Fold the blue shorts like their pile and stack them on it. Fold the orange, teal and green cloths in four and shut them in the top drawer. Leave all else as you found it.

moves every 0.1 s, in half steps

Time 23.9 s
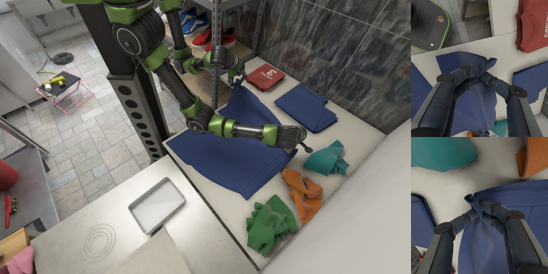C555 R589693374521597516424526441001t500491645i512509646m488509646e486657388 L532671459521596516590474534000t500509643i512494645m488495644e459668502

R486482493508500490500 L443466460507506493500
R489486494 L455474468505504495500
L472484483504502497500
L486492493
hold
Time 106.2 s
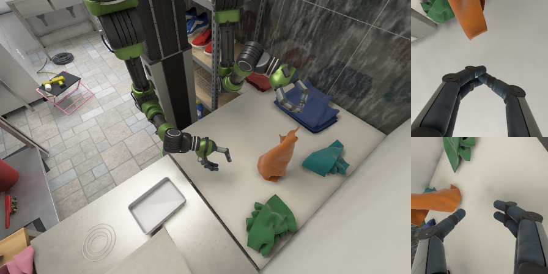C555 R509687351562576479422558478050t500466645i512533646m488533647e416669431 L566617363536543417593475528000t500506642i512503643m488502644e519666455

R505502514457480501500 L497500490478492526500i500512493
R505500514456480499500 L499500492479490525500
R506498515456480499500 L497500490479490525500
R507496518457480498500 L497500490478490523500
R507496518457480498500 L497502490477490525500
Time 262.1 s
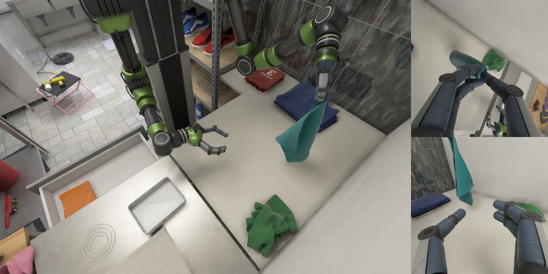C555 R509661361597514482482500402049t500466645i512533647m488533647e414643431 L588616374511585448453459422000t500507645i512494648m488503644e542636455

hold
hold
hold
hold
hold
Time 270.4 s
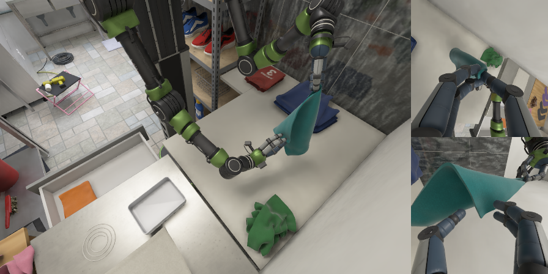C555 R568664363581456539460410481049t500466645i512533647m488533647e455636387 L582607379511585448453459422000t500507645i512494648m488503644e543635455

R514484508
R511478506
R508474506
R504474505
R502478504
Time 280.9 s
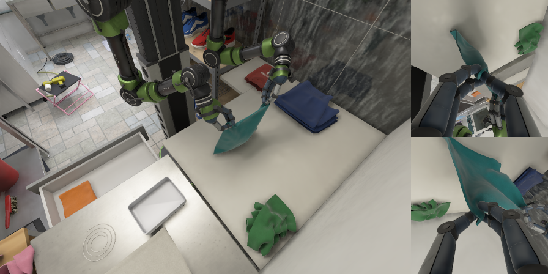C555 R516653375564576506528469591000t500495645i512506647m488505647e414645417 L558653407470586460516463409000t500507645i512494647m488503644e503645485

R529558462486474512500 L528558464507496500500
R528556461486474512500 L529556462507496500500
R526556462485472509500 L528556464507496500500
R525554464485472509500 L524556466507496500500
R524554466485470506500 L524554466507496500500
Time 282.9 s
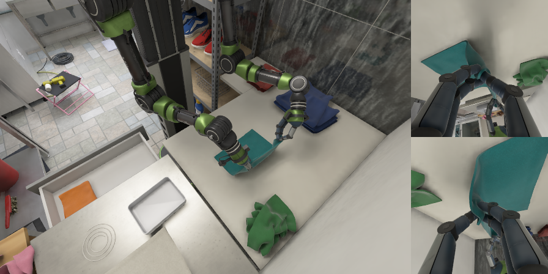C555 R535685351543589517459503591000t500495645i512505647m488505647e433645407 L577685383468591472525479405000t500507645i512494647m488503644e523644470

hold
hold
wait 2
R492500507496498499500 L491500508497500498500
R487500513491496498500 L485498516494498495500
R479500521485492496500 L475498526492498491500
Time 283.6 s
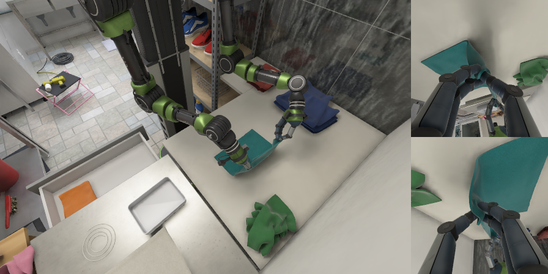C555 R534685352543589515458505590000t500495645i512505647m488505647e432645408 L576685384470590470525477406000t500507645i512494647m488503644e522644472

R474498528482488494500 L469498534489498489500
R467498533478486493500 L464498538485498486500
R466498532476484492500 L462500539484496485500
R466502532475484490500 L462504539484496485500
R467510533475486490500 L464508540485496483500
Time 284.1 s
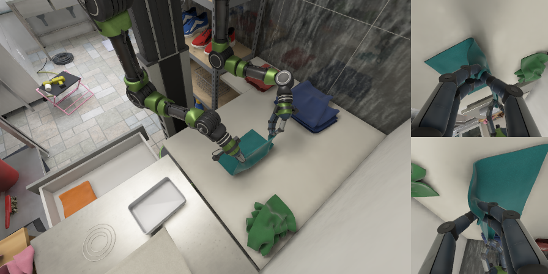C555 R528685357547588506450521584000t500495645i512505647m488505647e422645414 L569685391479590461525466409000t500507645i512494647m488503644e510645481

R466516534475486490500 L465514539485496483500
R466522534475488490500 L465520539485496483500
R466524534473488489500 L465526539484494485500
R467528533472488491500 L466528537484494485500
R468530531473488492500 L468530536484494485500
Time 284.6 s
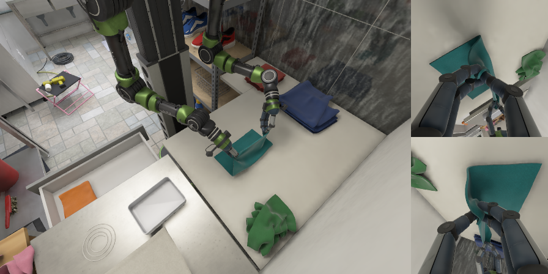C555 R522690363552585494445539574000t500495645i512505647m488505647e409644421 L563690398490587451523454414000t500507645i512494647m488503644e497644491

R470532530473490492500 L469530534484494485500
R471534528475490493500 L470534532484494485500
R471534528475492493500 L473534532485494486500
R475532523478492493500 L479528524489496489500
R479530521480492493500
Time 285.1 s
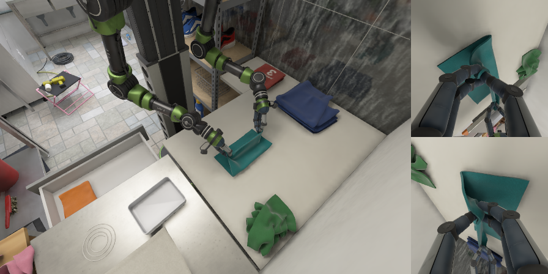C555 R517696368557580483444553563000t500495645i512505647m488505647e400642425 L558696403500582443521444420000t500507645i512494647m488503644e487641498

R481526518484492495500 L494508508
R486520515488494496500
hold
hold
hold
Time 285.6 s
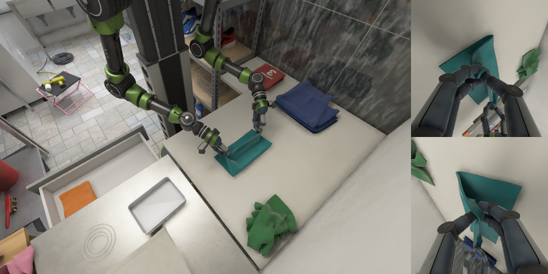C555 R515699370559578480443558558000t500495645i512505647m488505647e397641425 L557696403500582442521443420000t500507645i512494647m488503644e486640499

R499500502499500502500
hold
hold
hold
hold
hold
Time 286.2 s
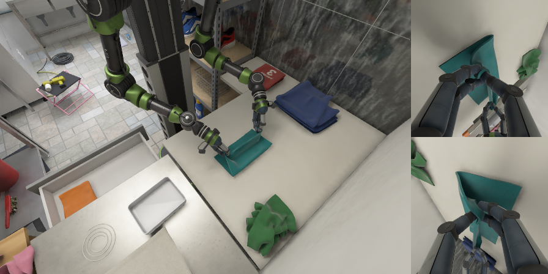C555 R515699370559578480443558558000t500495645i512505647m488505647e397641425 L557696403500582442521443420000t500507645i512494647m488503644e486640499

hold
hold
R498500499 L502500501
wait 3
R499502502 L498502503501500498500
R496506502 L496508505504500495500
R494510505502502501500 L493514510506500492500
R492514507500502503500 L490520513507500490500
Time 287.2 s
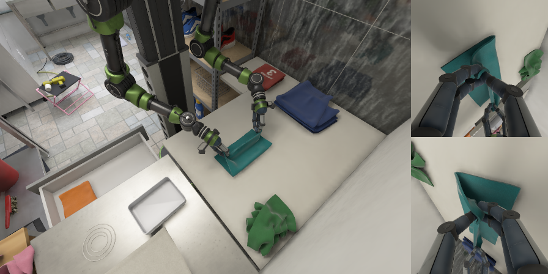C555 R515700370559578480443558558000t500495645i512505647m488505647e397641425 L557698404502583444519444419000t500507645i512494648m488503644e485640499

R491516508500504503500 L489524514509498489500
R490518510500504503500 L486526515509500489500
R490518510502504504500 L486528515510500487500
R488518509 L489526514510500487500
R492514507500502503500 L490524513509498489500
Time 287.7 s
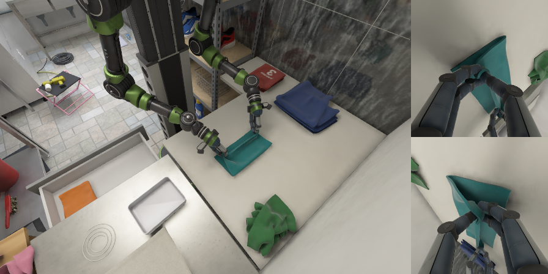C555 R513704372557580480443556560000t500495645i512505647m488505647e396641424 L555703407509586449515448416000t500507645i512494648m488503644e484639503

R494512505500502503500 L493518510506498492500
R495508504 L494512508
hold
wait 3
Rt500521487i500482490m500483490 Lt500480488i500519490m500508495
R500498500t500502496i500499497m500501497 L500498500t500496496i500503496m500493500
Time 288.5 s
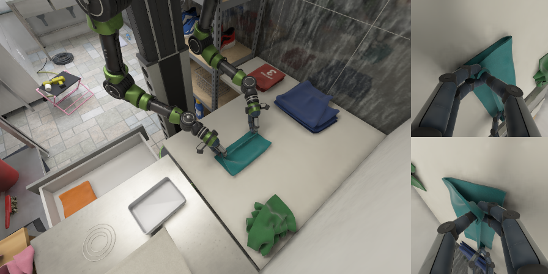C555 R512705372556581479443555561000t500495645i512505647m488505647e396641424 L554705408512586451514450415000t500507645i512494648m488503644e484639504

Rt500481500i500516499m500520500 Lt500515500i500485499m500476503
Rt500475501i500522500m500526500 Lt500521501i500478500m500471503
Rt500471501i500525500m500526500 Lt500525502i500477500
Rt500484500m500515499 L500498500t500514501i500486500
Rt500493500i500509500m500506500 Lt500505500i500495500
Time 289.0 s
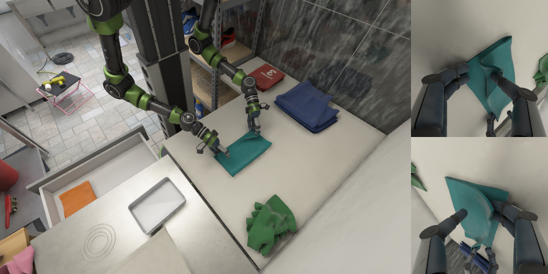C555 R512705372556581479443555561045t500467645i512528646m488531646e396641424 L554705408512586451514450415039t500530646i512472647m488474647e484639504

Ri500506500
Rt500501501i500506501 L500498500t500499500i500501500
R500498500t500501500
Ri500507501 L501496498
R501496498 L501496498
R501496498i500507501 L501496498
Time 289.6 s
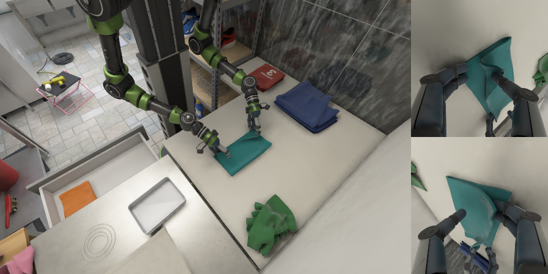C555 R512705372555581479443555561047t500467645i512530646m488532647e396641424 L554705407512586451514450415040t500529645i512472647m488472647e484639504

R501496498 L501496498
R501496498i500506501 L501496498
R501496498 L501494498
R501496498i500505501
R500496500 L500496500
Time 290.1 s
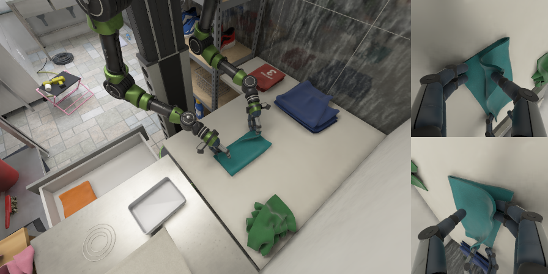C555 R513704372555581479443555561049t500467645i512534647m488532647e396641424 L555704407512586451514450415040t500529645i512472647m488472647e484639504

R497496500502502501500 L500498503504502501500
R490496503505504504500i500503501 L498498509510502500500
R484496505508508509500i500502501 L498496516522504501500
R474494508515510514500i500501500 L498494526530504503500
R470494510517514518500i500499500 L500492530539504505500
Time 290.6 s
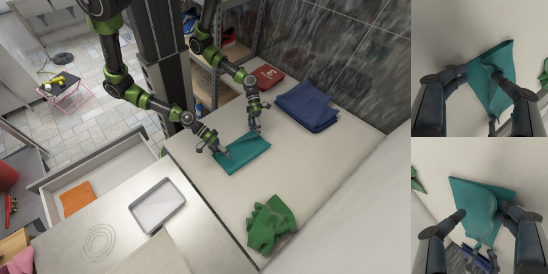C555 R511704372552583480443551565050t500467645i512536648m488532647e395640424 L554704409510590459513457410040t500529645i512472647m488472647e485639504

R467492510520514520500i500498499 L500490533542504505500
R465488509521516521500i500497499 L502488530544506506500
R465484506524520521500i500497499 L505482529541510506500
R466478504526526522500 L508476526538514509500
R468470503527528524500 L506472525535516510500
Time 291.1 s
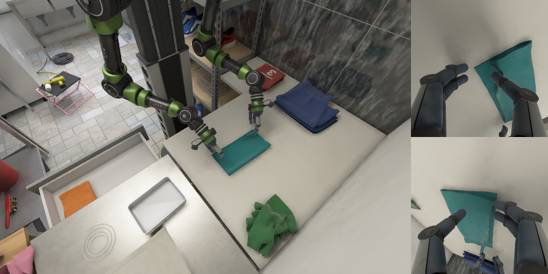C555 R504701373538592488446533578049t500467645i512533646m488532647e394640425 L555701415505599484509484402040t500529645i512472647m488472647e489641502

R472464501526530522500 L509464522533516510500
R479462501525532520500 L510462520528518509500
R489460501522534517500 L513458515520518507500
R499460502519538515500 L517456511510518507500
R509458502516540512500 L524452506502516504500
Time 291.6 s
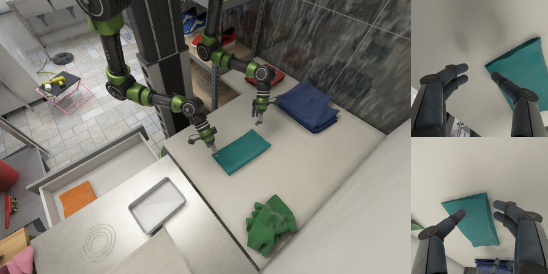C555 R500694373524597497462512592048t500467645i512533646m488532647e399642423 L557694419498600501498501400040t500529645i512472647m488472647e495643495

R514456501514542511500 L527448501498516503500
R522454501513544510500 L531444496495516504500
R529454502511544511500 L535442491495516504500
R538452504511544511500 L539438485493516502500
R545450504511544511500 L541434479493516502500
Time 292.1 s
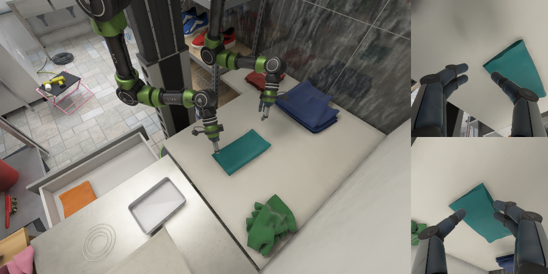C555 R504686373516599499490502599048t500467645i512533646m488532647e412645417 L563683418496600498487498401040t500529645i512472647m488472647e501645488

R548452504511540509500 L543436477496514502500
R543458503510534507500 L537444478496512502500
R533470503506524505500 L527460485
R519482502 L513476493
L504488498
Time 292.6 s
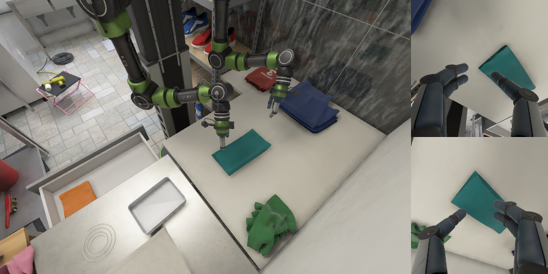C555 R512679374512599502511496599048t500467645i512533646m488532647e427645412 L570674414495600496480495402040t500529645i512472647m488472647e510645482

hold
hold
hold
hold
hold
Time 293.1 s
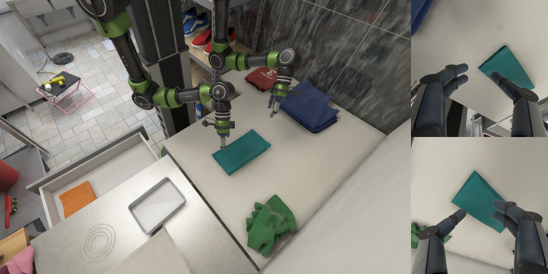C555 R512678374512599502512496599048t500467645i512533646m488532647e427645412 L570673414494600496479495402040t500529645i512472647m488472647e510645481

R508502503500506500500
R517508508500514503500
R531516512501524506500
R542524515501532508500
R549530515501538508500
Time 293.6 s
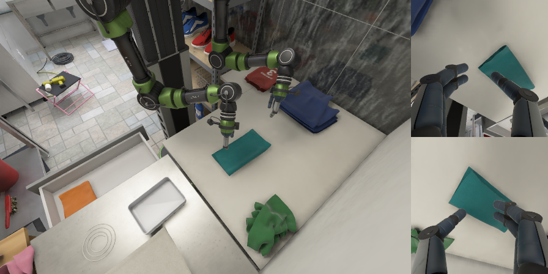C555 R517681375509600501525496597048t500467645i512533646m488532647e433645411 L570673414495600496480495402040t500529645i512472647m488472647e510645481

R551534516501540508500
R551538516501542508500
R546540515501542508500
R545542514500542507500
R542544515500542507500
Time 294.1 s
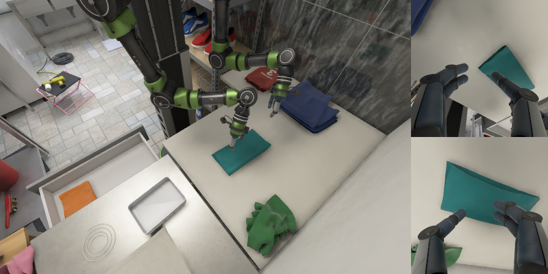C555 R527689378503600500551498586048t500467645i512533646m488532647e448642409 L570673414495600496479495402040t500529645i512472647m488472647e510645481

R540546513501542506500
R539548512501542506500
R537554511502542504500
R537556511502540501500
R527556508500536500500
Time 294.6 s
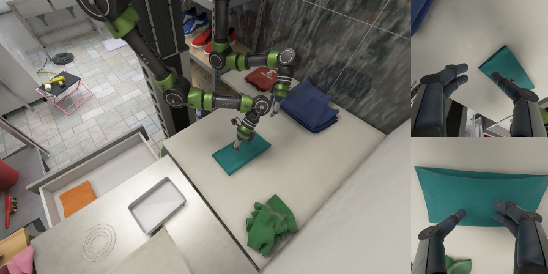C555 R535700381500600500573500568048t500467645i512533646m488532647e462637407 L570673414494600496480495402040t500529645i512472647m488472647e510645481

R518550506500530500500
R506544505500520500500
R500538503
R499530502
R497520500
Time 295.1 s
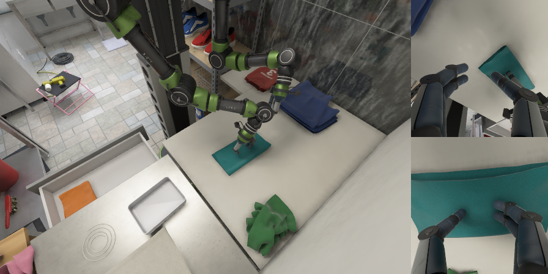C555 R537708381500600500581500559048t500467645i512532646m488532647e468634406 L570673414494600496480495402040t500529645i512472647m488472647e510645481

hold
R497506500
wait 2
Ri500500501
hold
Rt500504500i500497500m500496500
Rt500505500i500495500m500495500
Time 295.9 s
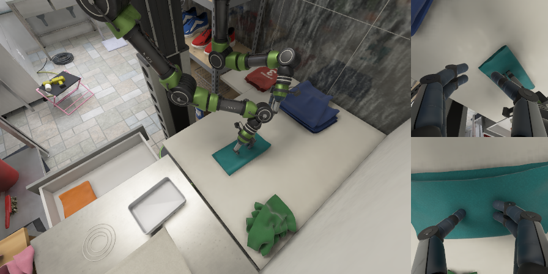C555 R537709381500600500581500559048t500467645i512531647m488531646e468633406 L570673414494600496480495402040t500529645i512472647m488472647e510645481

hold
Rt500505500i500495500m500495500
Rt500505500i500495500m500495500
hold
Rt500505500i500496500m500495500
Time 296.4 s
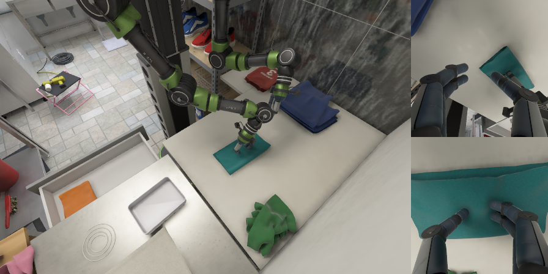C555 R537708381500600500581500559036t500473645i512526646m488526646e468633406 L570673414494600496480495402040t500529645i512472647m488472647e510645481

Rt500505500i500496500
Ri500496500m500495500
Rt500505500i500496500
Rt500505500i500496500m500495500
Rt500505500i500496500
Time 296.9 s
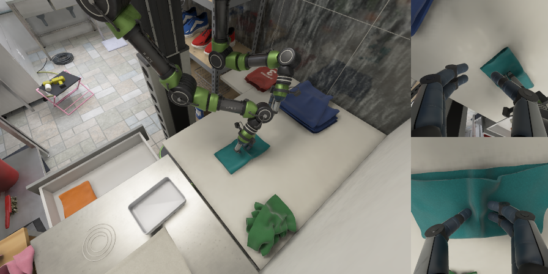C555 R537708381500600500581500559027t500478645i512522646m488522646e468633406 L570673414494600496480495402040t500529645i512472647m488472647e510645481

Rt500505500i500496500m500495500
Rt500505500i500496500m500495500
Rt500505500i500496500
Rt500505500i500496500m500495500
Rt500505500i500496500m500495500
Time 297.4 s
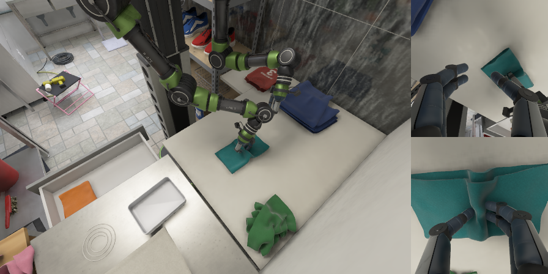C555 R537708381500600500581500559018t500483646i512518646m488518647e468633406 L570673414494600496480495402040t500529645i512472647m488472647e510645481

Rt500506500i500495500m500495500
Rt500501500m500494500
Ri500495500m500494500
Ri500494499m500493499
Rm500493499
Ri500494500m500493499
hold
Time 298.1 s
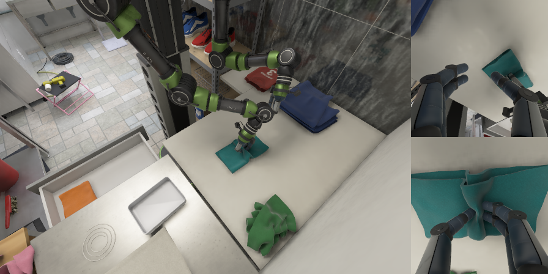C555 R538708381500600500581500559011t500484646i512513647m488512648e468633406 L570673414494600496480495402040t500529645i512472647m488472647e510645481

Ri500494500m500498499
Ri500493499
Ri500496499
Rt500511496i500491496m500491497
Rt500520491i500485493m500484494
Rt500526486i500479489m500478490
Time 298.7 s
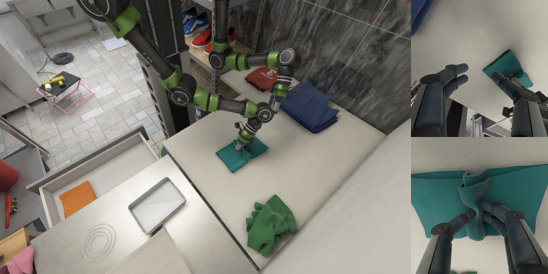C555 R537708381500600500581500559006t500487645i512509647m488509646e468633406 L570673414494600496479495402040t500529645i512472647m488472647e510645481

R493506500i500480490
hold
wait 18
R493488500500494500500
R493470500500486500500
R490446500500474500500
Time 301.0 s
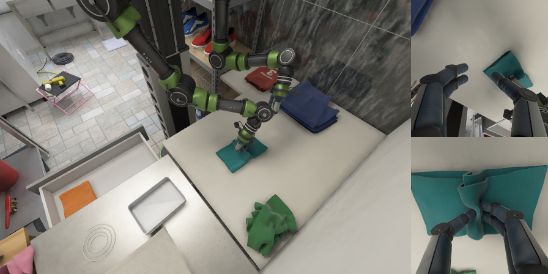C555 R537706381500600500578500562004t500488644i512509646m488508646e467634406 L570673414494600496479495402040t500529645i512472647m488472647e510645481

R490424500500466500500
R487416500500460500500t500522488
R486418499500458500500
R481422498499456502500
R478424496499456502500
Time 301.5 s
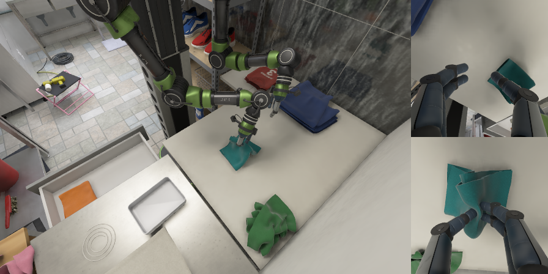C555 R535691381500600500559500581003t500488644i512509646m488508646e460637408 L570673414494600496480495402040t500529645i512472647m488472647e510645481

R469420494499456502500
R463412489500456500500
R449406484500456500500m500482491
R436402478500458500500
R425410473500462500500
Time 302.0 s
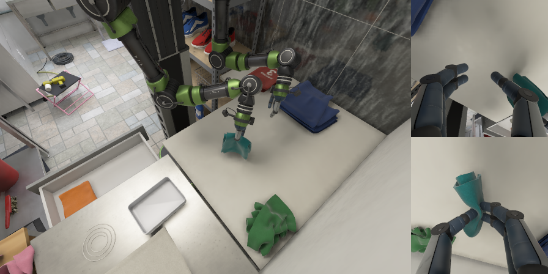C555 R526673378500600501533499595003t500489643i512509646m488508646e451641409 L570673414494600496480495402040t500529645i512472647m488472647e510645481

R418420469499470502500t500521489
R411434464499480502500
R405446460499490502500
R397454456500498500500
R393460453500502500500
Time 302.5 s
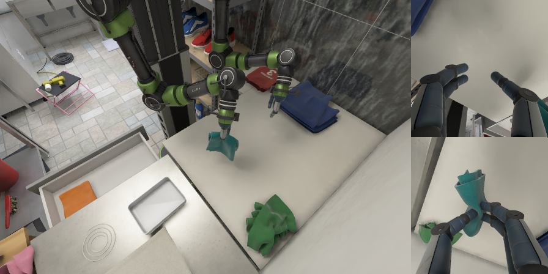C555 R509661370501600501523499597002t500489643i512509646m488508646e440644409 L570673414494600496480495402040t500529645i512472647m488472647e510645481

R388466452
R387474451499504502500
R385480452500508500500
R388484452500514500500
R388486452503520500500
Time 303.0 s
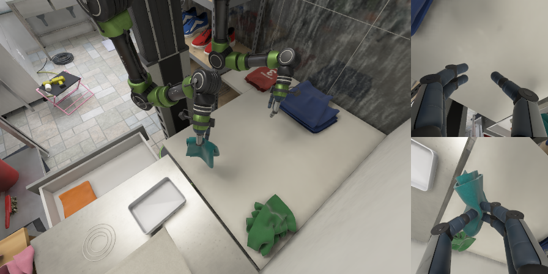C555 R487657360501600501528499596003t500489643i512509646m488508646e427645411 L570673414494600496480495402040t500529645i512472647m488472647e510645481

R388488452503526500500
R387492453503528500500
R387492453503528500500
R386494455503528500500
R386492455503528500500
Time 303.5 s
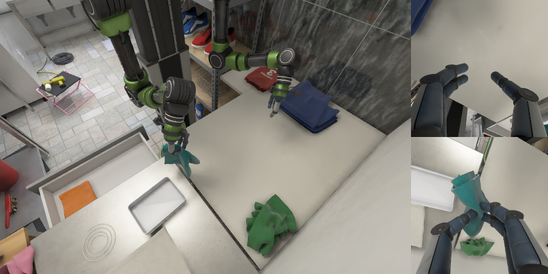C555 R465655350503600504545496589002t500489643i512508646m488508646e421645415 L570673414494600496480495402040t500529645i512472647m488472647e510645481

R386494458503528500500
R386496461503528500500i500482491
R386498465504528498500
R385498469504528498500
R380500473505526496500
